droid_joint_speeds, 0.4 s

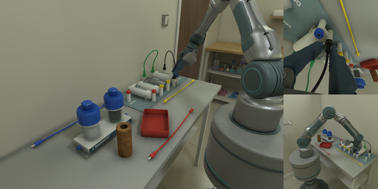R joints 23 39 99 39 51 -112, 594 -109 96, 16 46 -87, -89 46 8, 25. Torso joints 149. Base. Camera -206 664 508, 75 -48 -46, -54 -84 0

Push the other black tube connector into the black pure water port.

[0.06, -0.13, 0.12, -0.04, -0.03, -0.03, 0.73, 0.000, 0.000, 0.000, 0.000]
